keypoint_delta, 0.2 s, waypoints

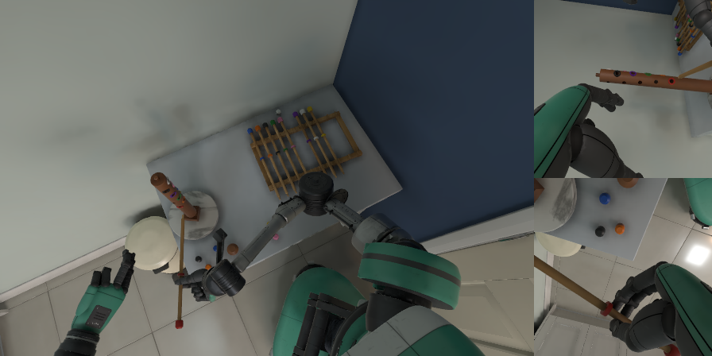R -238 889 24, -93 36 -10, 36 93 0, 7, tips 15 36 124, 24 58 125, 6 58 125, -10 41 61, -20 38 56. L -366 757 38, -36 64 68, -68 32 -66, 96, tips 15 12 123, 23 -106 124, 6 -106 125, -10 -40 67, -22 -39 60. Base. Camera 1079, -1 94 34, 100 1 0

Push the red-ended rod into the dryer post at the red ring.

R498501509502503497496490499t500503499i500498499m500498499r500500500l500501500 L500500500t500500500i499500500m500500500r500500500l501500500
